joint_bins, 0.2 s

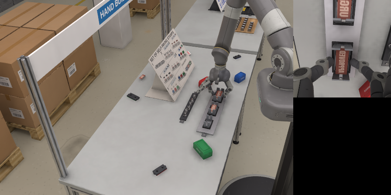R joints 58 48 7 123 -36 13 -10, 316 -321 904, -1 0 -100, 97 -24 -1, 40, tips 0 -33 176, 30 115 165, 0 30 178, -30 113 166. Torso joints 944. Base. Camera 394 1196 2028, 18 -78 -60, -98 -17 -7

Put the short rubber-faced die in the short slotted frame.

129 126 129 129 128 130 127 61 128 130 128 128 132 125 128 125 128 128 132 124 128 128 128 128
